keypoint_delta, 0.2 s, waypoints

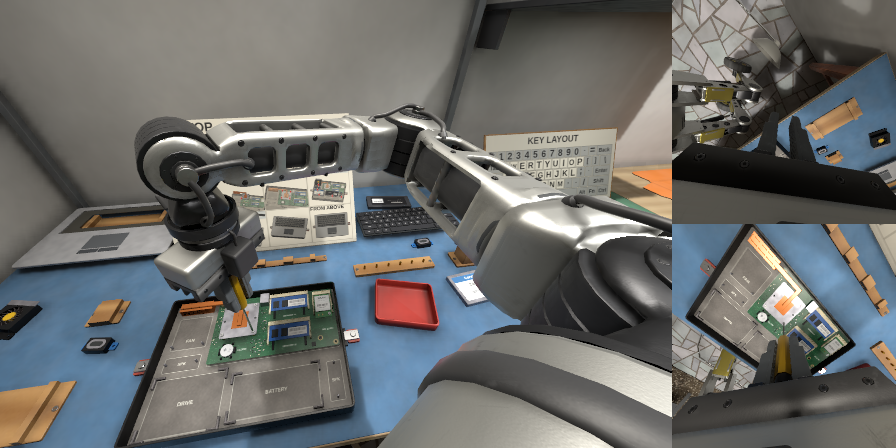R -141 301 208, 0 100 0, 40 0 92, 16. L -381 224 -74, 0 100 0, -75 0 66, 16. Base. Head -39 39. Camera 420, 0 63 78, 100 0 0

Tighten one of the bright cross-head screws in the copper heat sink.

R500501499498500523501499481 L500500500 B500500500 E501500
